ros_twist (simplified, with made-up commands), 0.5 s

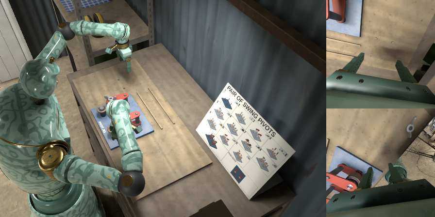R 381 -187 134, 0 1 -100, -65 -76 -1, 44. L 563 260 157, 0 0 -100, -4 100 0, 90. Base. Camera 207 -960 1233, 28 59 -75, 90 -44 -1

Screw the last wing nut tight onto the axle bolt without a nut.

right_twist: {linear: {x: -0.034, y: -0.250, z: -0.078}, angular: {x: 0.01, y: 0.01, z: 0.57}}
right_gripper: {position: 0.044}
left_twist: {linear: {x: 0.000, y: 0.000, z: 0.000}, angular: {x: 0.00, y: 0.00, z: 0.00}}
left_gripper: {position: 0.090}
cmd_vel: {linear: {x: 0.000, y: 0.000}, angular: {z: 0.000}}
